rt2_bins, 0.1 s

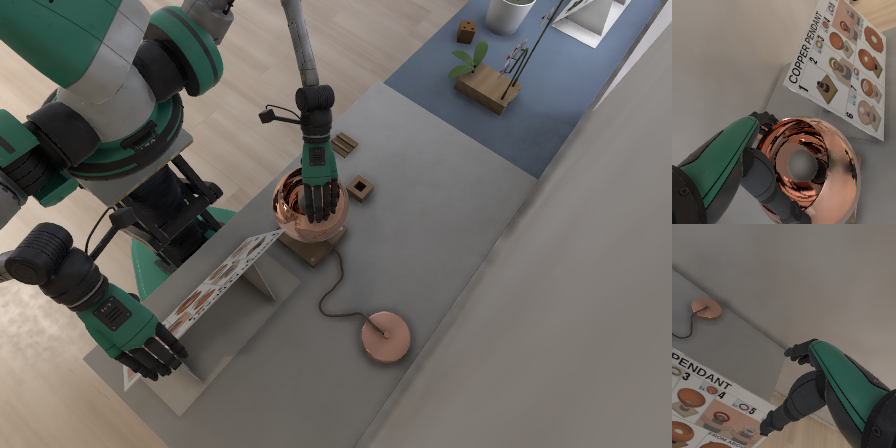R 498 -264 376, 1 1 -100, 100 0 1, 96, tips 15 -12 123, 21 106 124, 4 106 125, -13 107 122, -28 104 102. L 459 172 225, 1 0 -100, -70 71 -1, 96, tips 15 28 114, 21 -123 114, 4 -123 116, -12 -118 115, -29 -113 96. Base. Camera 791 -234 1100, -24 39 -89, 78 63 6

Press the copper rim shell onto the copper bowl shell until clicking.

0 128 128 128 128 128 128 0 128 128 128 128 128 128 128 128 128 128 128 128 128 128 128 128 128 128 128 128 128 0 128 128 128 128 128 128 128 128 128 128 128 129 128 128 128 128 128 128
